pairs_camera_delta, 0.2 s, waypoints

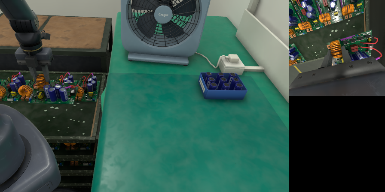R -396 -70 840, -6 76 65, 100 2 8, 31. Camera 1274, 6 -75 -66

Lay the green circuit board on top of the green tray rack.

position x=-13 y=+38 z=+37 rotation rx=+0.0 ry=+0.1 rz=+0.0 grip=-30
